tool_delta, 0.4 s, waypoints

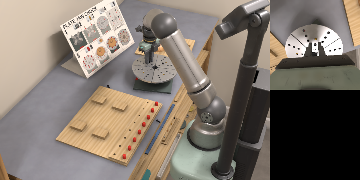R 74 1105 1540, 0 100 0, 71 0 70, 20. Base. Camera 1205, 0 65 76, 100 0 0

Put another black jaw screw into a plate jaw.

R487491475500503483500
